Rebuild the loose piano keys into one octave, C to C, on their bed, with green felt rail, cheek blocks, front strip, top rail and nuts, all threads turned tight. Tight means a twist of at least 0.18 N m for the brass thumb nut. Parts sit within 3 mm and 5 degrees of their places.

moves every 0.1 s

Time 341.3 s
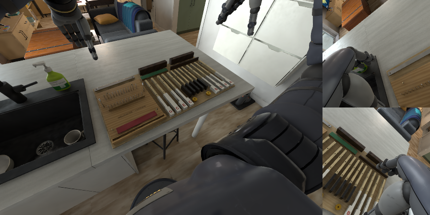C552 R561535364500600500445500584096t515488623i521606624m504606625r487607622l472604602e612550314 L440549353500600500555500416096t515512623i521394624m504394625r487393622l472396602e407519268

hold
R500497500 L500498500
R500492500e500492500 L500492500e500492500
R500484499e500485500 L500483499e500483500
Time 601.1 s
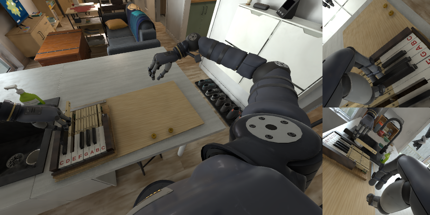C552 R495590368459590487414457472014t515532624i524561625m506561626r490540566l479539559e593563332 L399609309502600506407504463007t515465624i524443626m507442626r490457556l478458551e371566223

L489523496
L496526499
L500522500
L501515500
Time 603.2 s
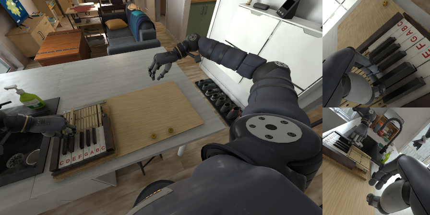C552 R495591368459590487414457472014t515532624i524561625m506561626r490540566l479539559e593563332 L397624309503600506408505462007t515465624i524443626m507442626r490457556l478458551e373572222

L500501500
L500503500499500500500
L500504500
L500504500
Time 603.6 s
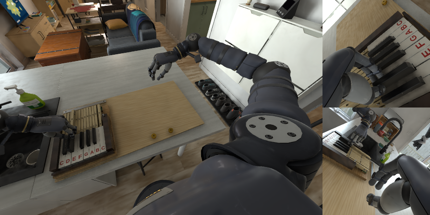C552 R495591368459590487414457472014t515532624i524561625m506561626r490540566l479539559e593562332 L397625309503600505408505462007t515465624i524443626m507442626r490457556l478458551e373573222

L500503500t503485495i498508497
L501502500t502489497i499506498m499506498
Lt501496499i500502499m500502499
Lt500501500i500499500m500499500
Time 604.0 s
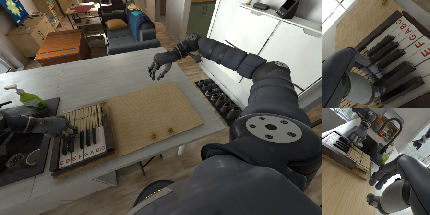C552 R495591368459590487414457472014t515532624i524561625m506561626r490540566l479539559e593562332 L397626309503600505408505462009t515466625i524442625m507442626r490457556l478458551e373573222

Lt500502500i500498500m500498500
Lt500502500i500497500m500497500
hold
Li500498500r500501501l500500501
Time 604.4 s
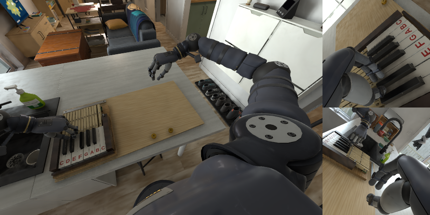C552 R495591368459590487414457472014t515532624i524561625m506561626r490540566l479539559e593562332 L397626309503600506408505462014t515468625i524439626m507439626r490457556l478458551e373573222

Lr500502504l500502504
Lm500500499r500501503l500501503
Lr500501506l501502505
Lr500501505l501500503
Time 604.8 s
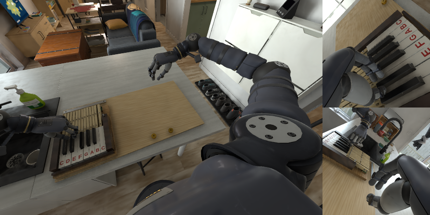C552 R495591368459590487414457472014t515532624i524561625m506561626r490540566l479539559e593562332 L397626309503600506408505462014t515468625i524438626m507439625r490459561l478460556e373573222

Lr500500504l500500503
Lr500500502l500500502
Lr500500502
L500496499
L499492500l501500501
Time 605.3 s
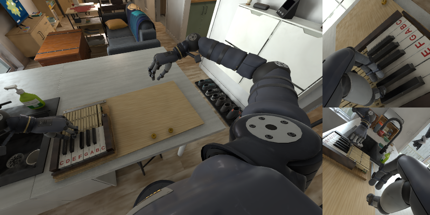C552 R495591368459590487414457472014t515532624i524561625m506561626r490540566l479539559e593563332 L397626309503600506408505462014t515468625i524438626m507439625r490459565l478460558e373573222

L499487503500497500500
L498485507501494500500e497490500
L497486515502488499500l500501501
L495490522502481498500
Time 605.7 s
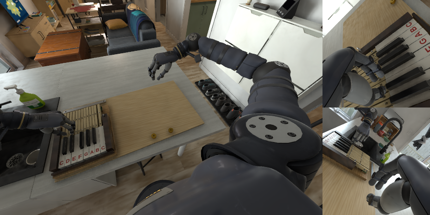C552 R495590368459590487414457472014t515532624i524561625m506561626r490540566l479539559e593562332 L396620312503600507412506454014t515468625i524438626m507439625r490459566l479461559e372570222

L493496530502474498500
L492502535503470498500
L492505538503468498500
L492506539504467498500
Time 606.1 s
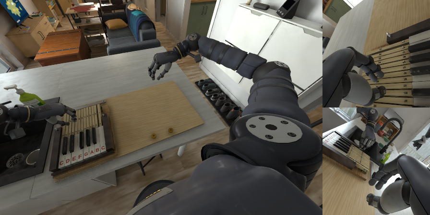C552 R495590368459590487414457472014t515532624i524561625m506561626r490540566l479539559e593562332 L393620326503599511438510422014t515468625i524438626m507439625r490459566l479461560e373570225

L492506539504467499500
L493506538504467499500e505495521
L493505539504467498500e507495524
L492505539504467498500
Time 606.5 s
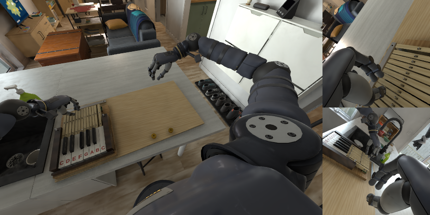C552 R495590368459590487414457472014t515532624i524561625m506561626r490540566l479539559e593562332 L390622343499599516482516403014t515468625i524438626m507439625r490459566l479461560e375569234

L492506538503468499500
L493507537503469499500
L494511532503473499500
L495515524503479500500
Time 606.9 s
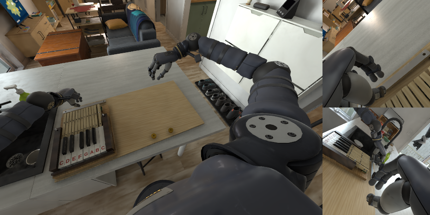C552 R495590368459590487414457472014t515532624i524561625m506561626r490540566l479539559e593562332 L387625358495598519525519405014t515468625i524438626m507439625r490459566l479461560e383573247

L497518515502487500500
L498518508501493500500
L499515503500496501500
L499510500
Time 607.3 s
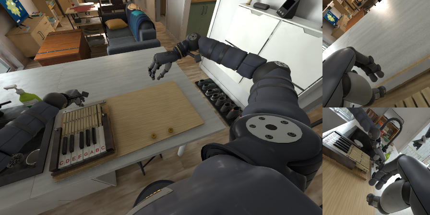C552 R495590368459590487414457472014t515532624i524561625m506561626r490540566l479539559e593562332 L386632363492598519538521410014t515468625i524438626m507439625r490459566l479461560e389578252

L500505500
hold
L501500500
hold
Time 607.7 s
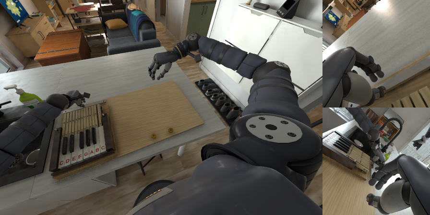C552 R495590368459590487414457472014t515532624i524561625m506561626r490540566l479539559e593562332 L386633363492598519538521410014t515468625i524438626m507439625r490459566l479461560e389579252

L500501499
L500506499500501500500
L500510499
L500511499500501500500
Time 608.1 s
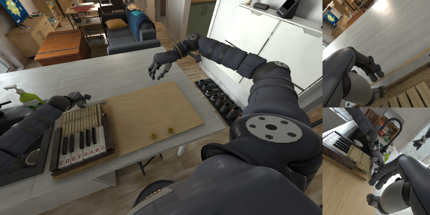C552 R495590368459590487414457472014t515532624i524561625m506561626r490540566l479539559e593562332 L386636363492598519537521409014t515468625i524438626m507439625r490459566l479461560e390580252

L500509500
L500506500
L500504501
L499502502
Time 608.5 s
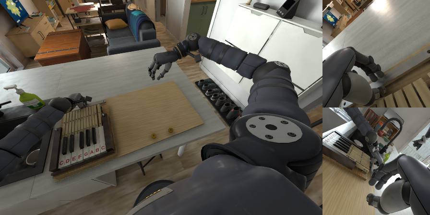C552 R495590368459590487414457472014t515532624i524561625m506561626r490540566l479539559e593562332 L386639363492598519537521409014t515468625i524438626m507439625r490459566l479461560e390581253

L499500503
L498500504
L498500504m499499501
L498500503
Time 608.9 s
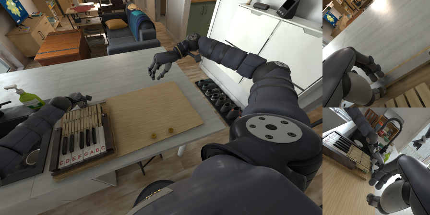C552 R495590368459590487414457472014t515532624i524561625m506561626r490540566l479539559e593562332 L385639365492598519537521409015t515469625i524438626m506438625r490459566l479461560e392581254

L499500503
L499500504
L498499504
L499494501t500498500
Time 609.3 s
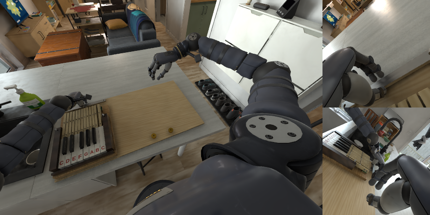C552 R495590368459590487414457472014t515532624i524561625m506561626r490540566l479539559e593562332 L384638366492598519537521409015t515469625i524438626m506438626r490459566l479461560e393581255

L501489498t500498499
L500487498499500499500e495490499
L499486500497500498500t500501500
L498479501494500498500
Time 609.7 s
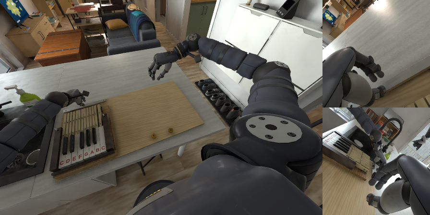C552 R495591368459590487414457472014t515532624i524561625m506561626r490540566l479539559e593562332 L384633365494598516537517409014t515467624i524438626m506438626r490459566l479461560e391577256

L499472502492500497500
L498467503490500496500
L499468502490500496500
L499475501493500497500
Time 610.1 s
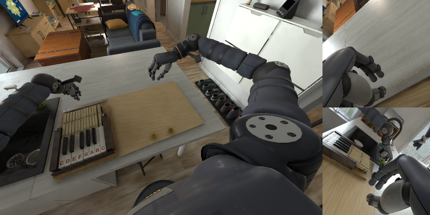C552 R495591368459590487414457472014t515532624i524561625m506561626r490540566l479539559e593562332 L384620366499600503538503407015t515468625i524438626m506438626r490459566l479461560e393569261

L499485501496500498500
L499493500498500499500
hold
L500500500
hold
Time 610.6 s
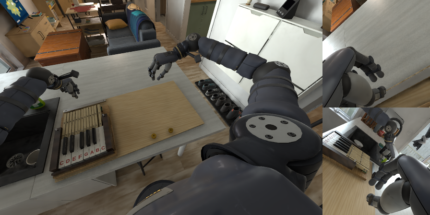C552 R495591368459590487414457472014t515532624i524561625m506561626r490540566l479539559e593562332 L384617366500600500538500407015t515468625i524438626m506438626r490459566l479461560e394566263

hold
Lt499504501i499494502m500504497
Lt499517502i498479503m499514485
Lt500532501i496467501m499518467
Lt500537498i493465497m501511460
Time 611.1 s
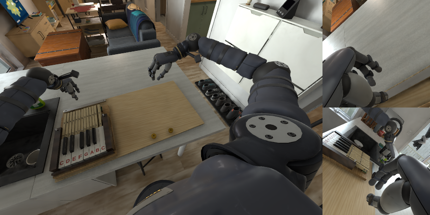C552 R495591368459590487414457472014t515532624i524561625m506561626r490540566l479539559e593562332 L384617366500600500538500407035t514485627i522417629m505453608r490459566l479461560e394566263

Lt501527496i494477495m501503471
Li495490497m501501486
Lm500501494
Lm500500495
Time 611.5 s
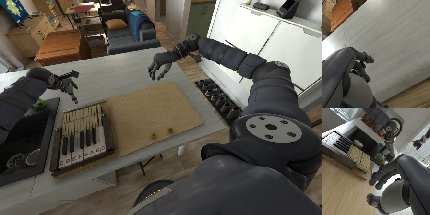C552 R495591368459590487414457472014t515532624i524561625m506561626r490540566l479539559e593562332 L384617366500600500538500407070t515511623i515395624m506457578r490459566l479461560e394566263

Li500499500
hold
Lt500492502i500508502
L500501500t500485501i500512501
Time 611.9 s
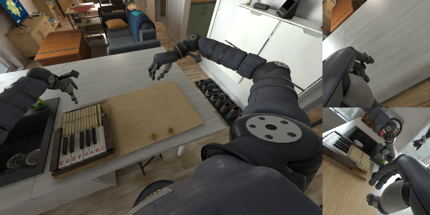C552 R495591368459590487414457472014t515532624i524561625m506561626r490540566l479539559e593562332 L384617366500600500538500407068t515510623i515398625m506456574r490459566l479461560e394566263

L500503500t500484497i500512500
L500504500t500488493i500507498
L500503500t500489486i500510487
L500503500t501490486i501512482
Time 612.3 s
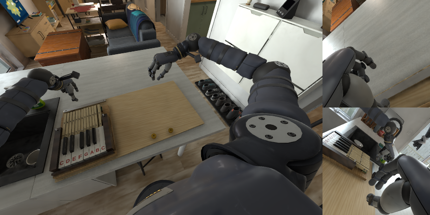C552 R495591368459590487414457472014t515532624i524561625m506561626r490540566l479539559e593562332 L384619366500600500538500407040t516490617i515414622m506456574r490459566l479461560e394567263

L500504500t501488490i501510486
L500504500t501488495i501510494
L500505500t501493498i501510499
L499507500i500506499
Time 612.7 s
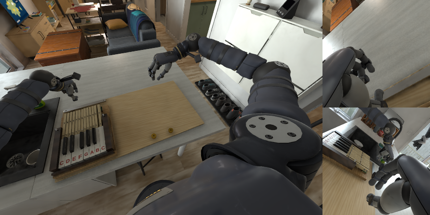C552 R495591368459590487414457472014t515532624i524561625m506561626r490540566l479539559e593562332 L384621366500600500538500407019t517477606i517429608m506456574r490459566l479461560e395568263

L499509499i501505500
L500510499
L500511500t500498500i500502500
L500511500
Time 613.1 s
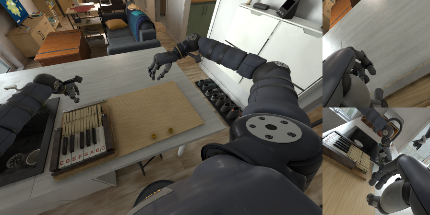C552 R495591368459590487414457472014t515532624i524561625m506561626r490540566l479539559e593562332 L384625366500600500538500407016t517476606i518433608m506456574r490459566l479461560e395570263

L500510500i500503499m500500499l500500499
L500510500t500499500i500501500m501500500l501500500
L500511500t500498499i500502499m501500500
L500511500t500499500i500499500m500500501
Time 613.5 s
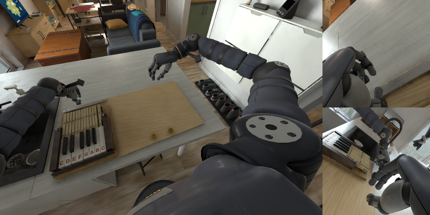C552 R495591368459590487414457472014t515532624i524561625m506561626r490540566l479539559e593562332 L384630366500600500538500407013t517473606i517435607m507457574r490459566l479461559e397572263

L500510500
L500510500
L500510500e503502503
L500511500e503502503
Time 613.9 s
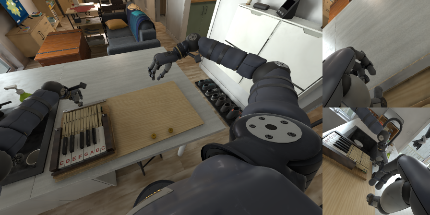C552 R495591368459590487414457472014t515532624i524561625m506561626r490540566l479539559e593562332 L384634366500600500538500407013t517473606i518434607m506457575r490459566l479461560e398574264

L500510500e503503503
L500509500
L500506500
L500505500
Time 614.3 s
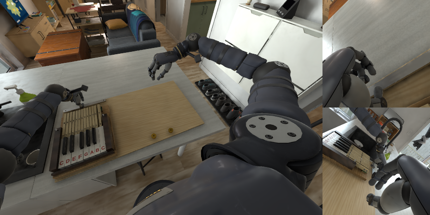C552 R495591368459590487414457472014t515532624i524561625m506561626r490540566l479539559e593562332 L384638366500600500538500407013t517473606i518434607m506457575r490459566l479461560e399575265

L500504500
L500503500
L500503500
L499503500
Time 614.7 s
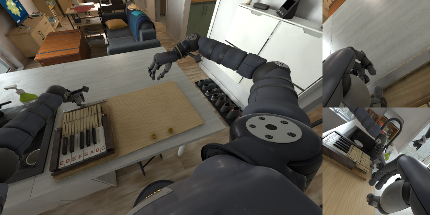C552 R495591368459590487414457472014t515532624i524561625m506561626r490540566l479539559e593562332 L384639366500600500538500407013t517473606i518434607m506457575r490459566l479461560e400576265

L499503500
L500502500
hold
hold
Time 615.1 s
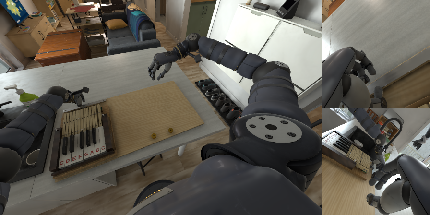C552 R495591368459590487414457472014t515532624i524561625m506561626r490540566l479539559e593562332 L383640367500600500538500407013t517473606i518434607m506457575r490459566l479461560e401576265

L501503500499500500500
L501507500
L500509499
L499509499
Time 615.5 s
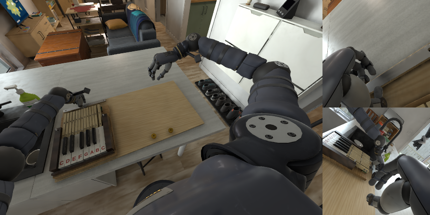C552 R495591368459590487414457472014t515532624i524561625m506561626r490540566l479539559e593562332 L384643366500600500538500407013t517473606i518434607m506457575r490459566l479461560e402577266

L499507500
L500504500
L501502500
hold
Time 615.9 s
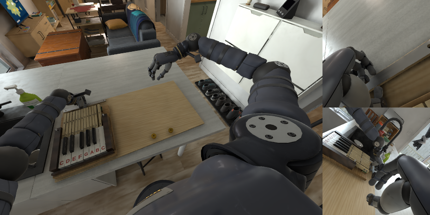C552 R495591368459590487414457472014t515532624i524561625m506561626r490540566l479539559e593562332 L384645366500600500538500407013t517473606i518434607m506457575r490459566l479461560e403578267

hold
Lt500496500i500504500
Lt500495500
Li500505500
Lt500502500i500504500
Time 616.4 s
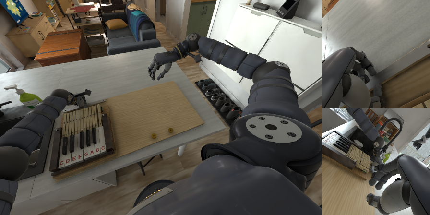C552 R495591368459590487414457472014t515532624i524561625m506561626r490540566l479539559e593562332 L384645367500600500538500407008t517470607i518437608m506457574r490459566l479461560e403578267

Lt500500499i500501499
Lt501496497i501505497m500500497r500500498l500499498
Lt501490496i501508496r500500497l500500497
Lt501490496i502509496m500500497
Lt501490496i502510496m500500497r500500497l501500497
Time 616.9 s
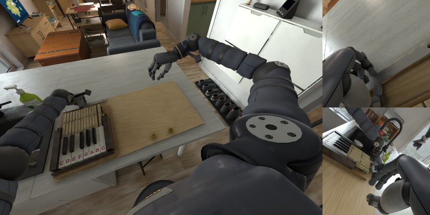C552 R495591368459590487414457472014t515532624i524561625m506561626r490540566l479539559e593562332 L384645366500600500538500407007t518469606i518438607m506457572r490459563l479461557e403578267

Lm500500497r500500497
Lt501490496m500500497l501499498
L500500500m500500497r500500497l500500498
hold
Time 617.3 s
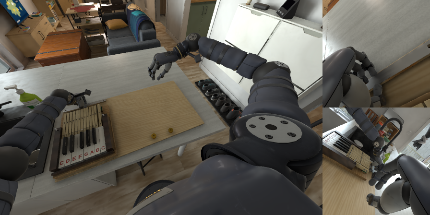C552 R495591368459590487414457472014t515532624i524561625m506561626r490540566l479539559e593562332 L384645366500600500538500407007t518469606i518438607m506456568r490459560l479460554e403578267

Lm500500497r500499497l500500498
L500496500
L500492500i502511495m500500497l500499499
L500483500m500499498r499499499l500499499
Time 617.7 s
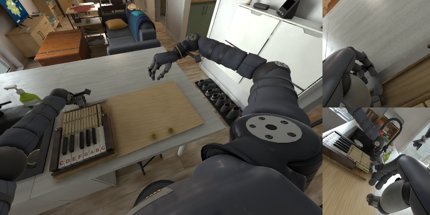C552 R495591368459590487414457472014t515532624i524561625m506561626r490540566l479539559e593562332 L384644366500600499538500407006t518469606i519438608m506456564r490459557l479460552e403577266

L500476499
L502471494
L505469488r500499499l500499499e476486483
L509471477
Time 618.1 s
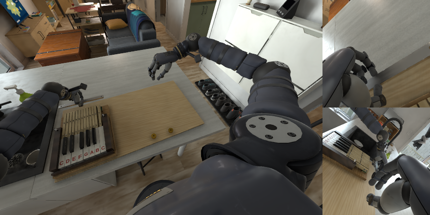C552 R495591368459590487414457472014t515532624i524561625m506561626r490540566l479539559e593562332 L385632364500600500538500407007t518469606i519438608m506455563r490458556l478459551e395573262

L514475467
L519478456
L522480450
L523483448e475493461
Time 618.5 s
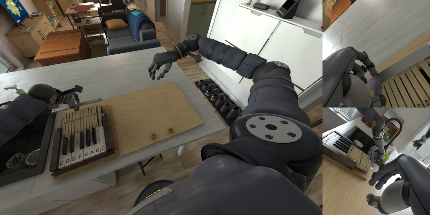C552 R495590368459590487414457472014t515532624i524561625m506561626r490540566l479539559e593562332 L392622347499600500538501407007t518469606i519438608m506455563r490457556l478459551e382570246

L522486451e480493464
L518493459e486496471
L514500469
L508507482
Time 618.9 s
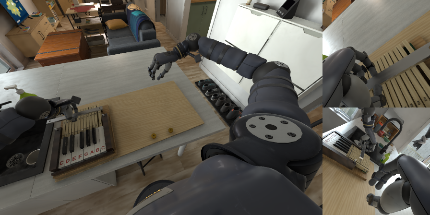C552 R495590368459590487414457472014t515532624i524561625m506561626r490540566l479539559e593562332 L399619330499600500538501407007t518469606i519438608m506455563r490457556l478459551e375568233

L504510491
L502510497
L501507499
hold
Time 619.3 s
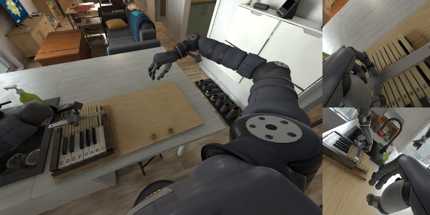C552 R495590368459590487414457472014t515532624i524561625m506561626r490540566l479539559e593562332 L401623327500600500538500407007t518469606i519438608m506455563r490457556l478459551e375570231

hold
hold
L500500500499498499500
L500501500499497499500
hold
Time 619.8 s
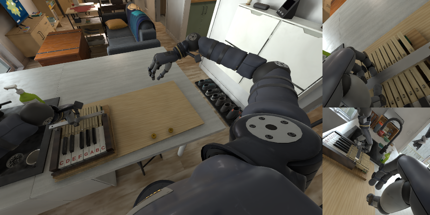C552 R495590368459590487414457472014t515532624i524561625m506561626r490540566l479539559e593562332 L401623327501600499540498408007t518469606i519438608m506455563r490457556l478459551e375571232

hold
L500502499
L500504499
L500506500
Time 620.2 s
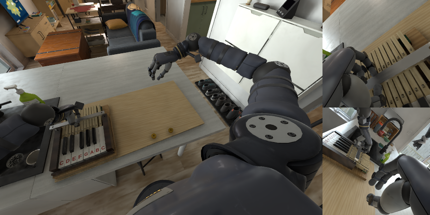C552 R495590368459590487414457472014t515532624i524561625m506561626r490540566l479539559e593562332 L401624327501600499540498408007t518469606i519438608m506455563r490457556l478459551e375571232

L500506500
L500506500
L500505500
L500504500
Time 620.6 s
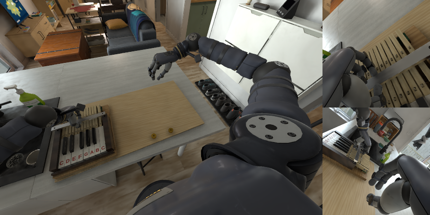C552 R495590368459590487414457472014t515532624i524561625m506561626r490540566l479539559e593562332 L401627327501600499540498408007t518469606i519438608m506455563r490457556l478459551e376572232

L500503499
hold
hold
hold
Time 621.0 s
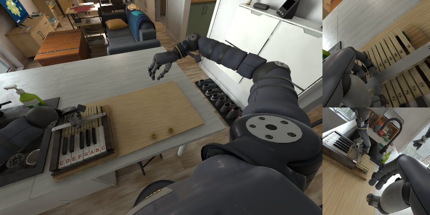C552 R495590368459590487414457472014t515532624i524561625m506561626r490540566l479539559e593562332 L401628327501600499540498408007t518469606i519438608m506455563r490457556l478459551e376573232

L500502500
L500504500501500501500
L500505500
L500504500
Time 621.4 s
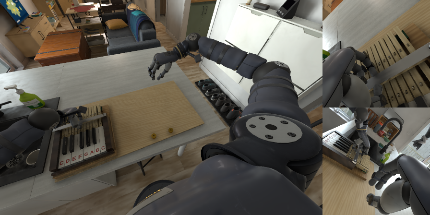C552 R495590368459590487414457472014t515532624i524561625m506561626r490540566l479539559e593562332 L400629327500600499540500408007t518469606i519438608m506455563r490457556l478459551e376574231

L500503500
L501502500t501492497i500508495
Lt500497499i500503499
Lt500501500i500499500
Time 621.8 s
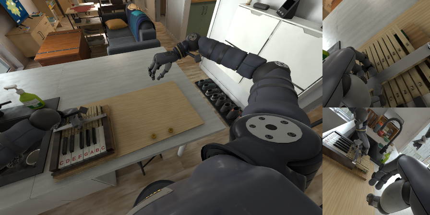C552 R495590368459590487414457472014t515532624i524561625m506561626r490540566l479539559e593562332 L401630327500600500540500408007t518469607i519438608m506455563r490457556l478459551e376574232

L500500499t501503500i501498500
Lt500504501i500497500
Lt500502500i500498500
Li500498500m500500501r500500501l500500501
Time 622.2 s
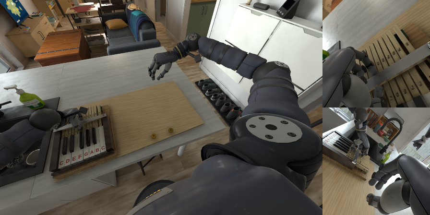C552 R495590368459590487414457472014t515532624i524561625m506561626r490540566l479539559e593562332 L401630327500600500540500408012t518472607i519435608m506455563r490457556l478459551e376574231

Li500499500m500501505r500500503l500501503
Li499500500m500500506r500501503l501503504
Lm500500506r500502506l501502505
Lm500500506r500501504l500501503
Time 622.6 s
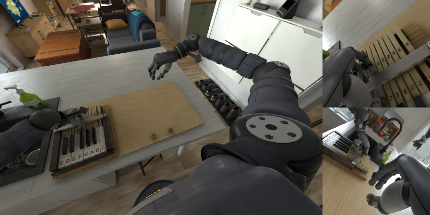C552 R495590368459590487414457472014t515532624i524561625m506561626r490540566l479539559e593562332 L401630327500600500540500408012t518472607i518435608m506456570r490459561l479461556e376574231

Lr500500504l500500502
L500496500m500500503r500500502l501500502
L500491500r500500502l501500502
L503485500500501500500r500500502
